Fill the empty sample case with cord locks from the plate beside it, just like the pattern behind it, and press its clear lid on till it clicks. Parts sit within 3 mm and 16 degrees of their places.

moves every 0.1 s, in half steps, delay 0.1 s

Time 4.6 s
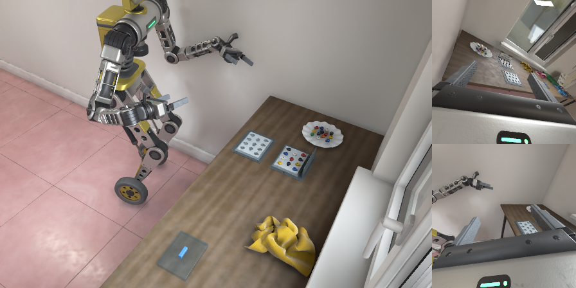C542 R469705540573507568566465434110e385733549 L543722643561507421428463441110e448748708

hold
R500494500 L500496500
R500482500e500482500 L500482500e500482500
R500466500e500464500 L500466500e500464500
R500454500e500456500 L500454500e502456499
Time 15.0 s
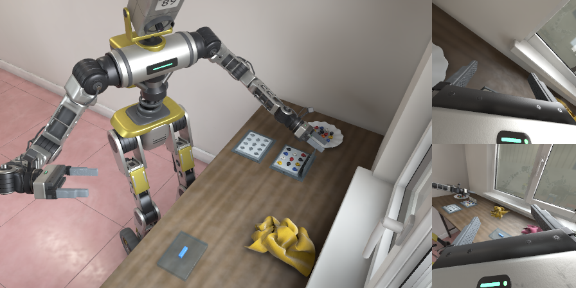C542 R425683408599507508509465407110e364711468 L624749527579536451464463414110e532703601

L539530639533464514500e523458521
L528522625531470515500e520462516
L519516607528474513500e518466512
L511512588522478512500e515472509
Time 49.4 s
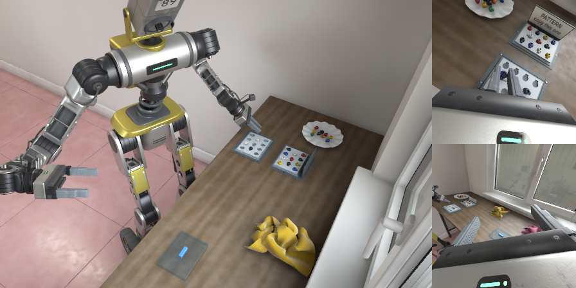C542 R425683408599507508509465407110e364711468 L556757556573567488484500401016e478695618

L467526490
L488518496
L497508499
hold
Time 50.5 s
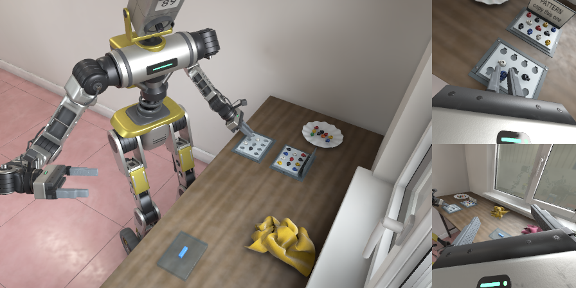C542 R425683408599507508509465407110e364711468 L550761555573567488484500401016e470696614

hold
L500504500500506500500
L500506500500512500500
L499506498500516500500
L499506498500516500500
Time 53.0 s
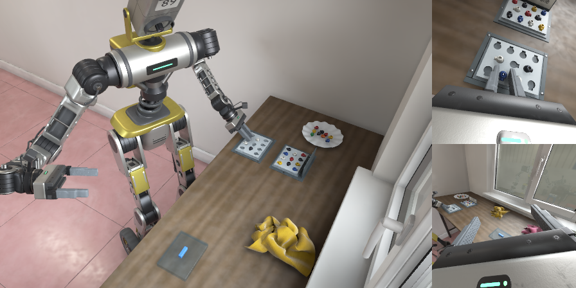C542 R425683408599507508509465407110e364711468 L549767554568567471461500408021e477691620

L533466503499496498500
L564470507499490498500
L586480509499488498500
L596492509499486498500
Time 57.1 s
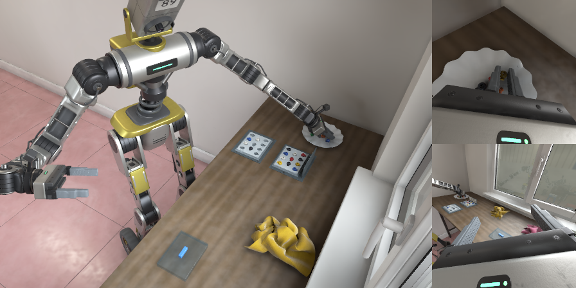C542 R425683408599507508509465407110e364711468 L646767563579561501502500400016e543703590

L494468499
L478448495e489478543
L456440490500502500500e479474556
L431456485500504500500e466480558
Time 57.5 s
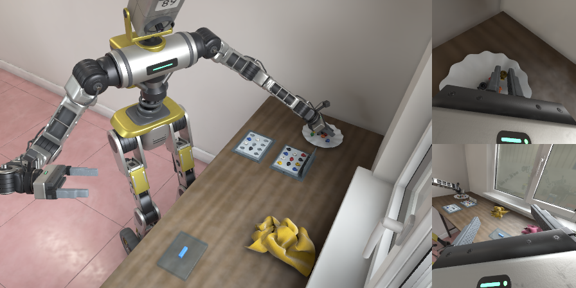C542 R425683408599507508509465407110e364711468 L644761563579561501502500400016e542700595

L412476481500504500500e453494552
L400490478500504500500
L399496479500506500500
L400500478500508500500
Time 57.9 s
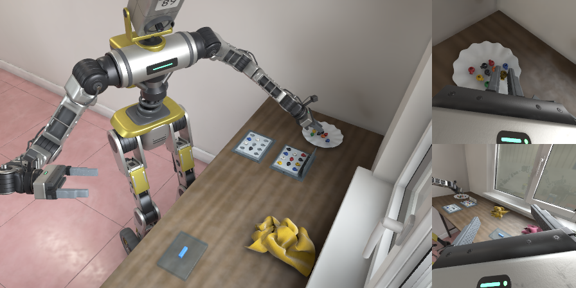C542 R425683408599507508509465407110e364711468 L625754559579562499498500400016e532697607

L399500477500510500500
L399500477500512500500e436506527
L398502478500514500500
L399502477500516500500
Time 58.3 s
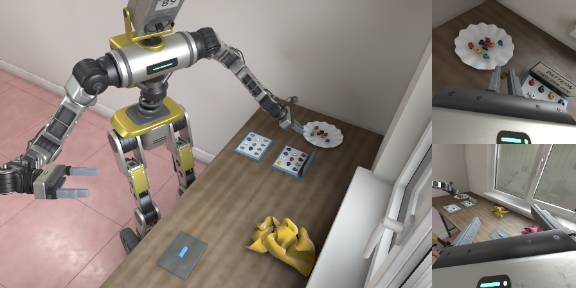C542 R425683408599507508509465407110e364711468 L603754554579562493491500400016e520698613

L399502477500518500500
L399502477500520500500
L399500477500520500500
L399502477498520501500
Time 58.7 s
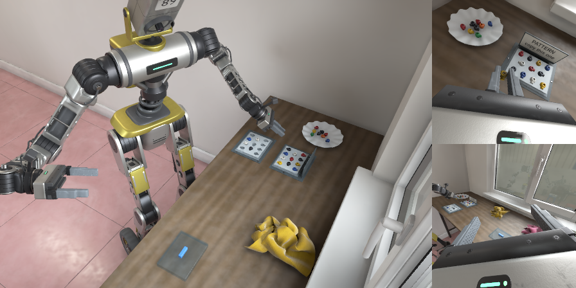C542 R425683408599507508509465407110e364711468 L581754549577561483478500403016e506696619

L399504477498522501500e433488514
L397508476500524500500e433486510
L399512477500524500500
L410518479500520500500
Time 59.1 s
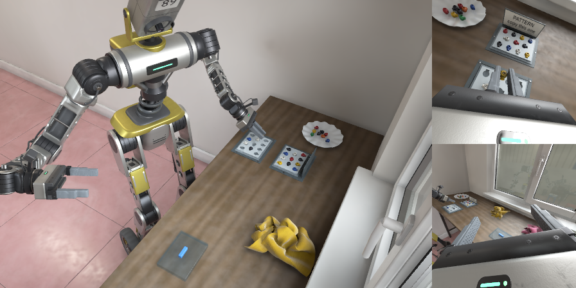C542 R425683408599507508509465407110e364711468 L558754544573562470462500407016e492693622

L423526483500518500500
L447528489500512500500
L471524492498508501500
L488514496
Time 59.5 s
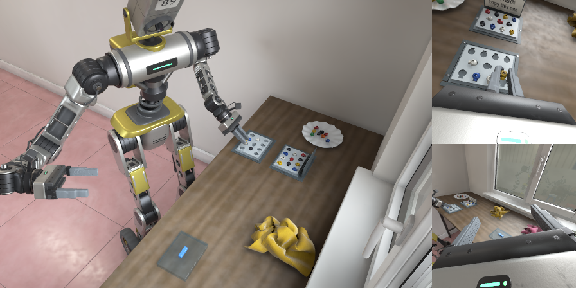C542 R425683408599507508509465407110e364711468 L542759540569561461451500413016e482692621

L497506499
hold
hold
hold
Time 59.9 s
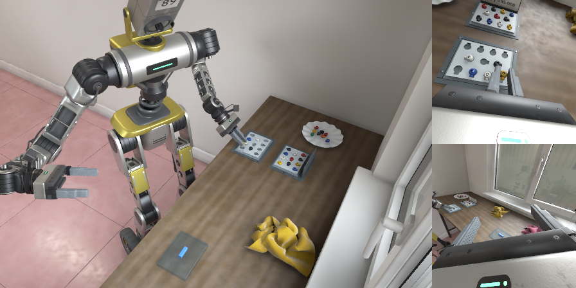C542 R425683408599507508509465407110e364711468 L540761539568561459449499414016e481692621

L500512500500502500500
L500524500500504500500
L500526500
L500522500
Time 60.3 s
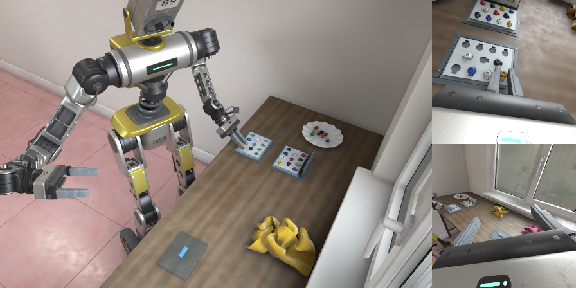C542 R425683408599507508509465407110e364711468 L540765539567561458448500415016e481693620

L500512500
L500504500500500500510
L500502500502500499505
hold
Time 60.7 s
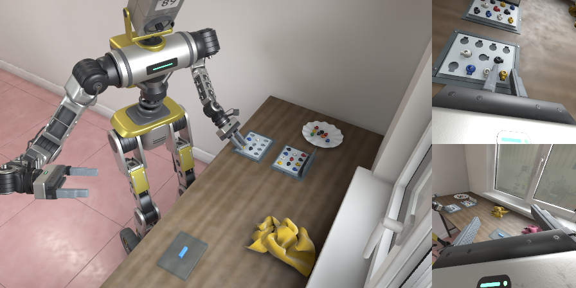C542 R425683408599507508509465407110e364711468 L540767539567561458448500415024e480695619

hold
hold
hold
hold
L501484502
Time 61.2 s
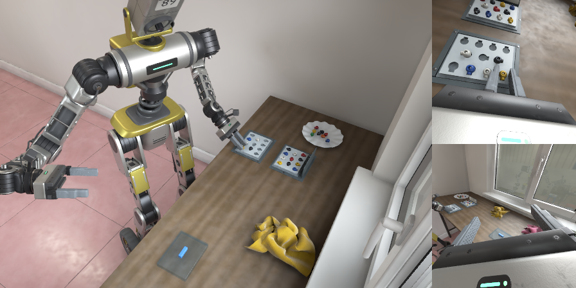C542 R425683408599507508509465407110e364711468 L540767539567561459448500415021e480695619

L507468503
L539464506499496503500
L573470510500490504500
L596482512502488503500
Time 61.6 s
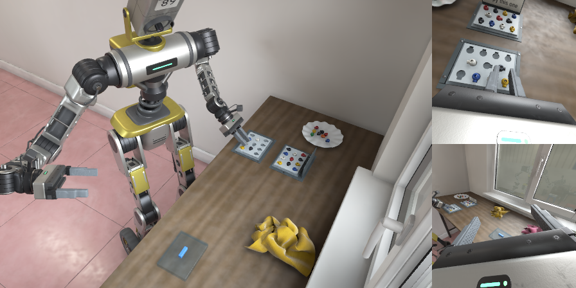C542 R424683408599507508509465407110e364711468 L546761540567562460450499414021e485692621

L605494516503488505500
L608500521503488505500
L608500523503486505500
L607500529503486505500e573488491
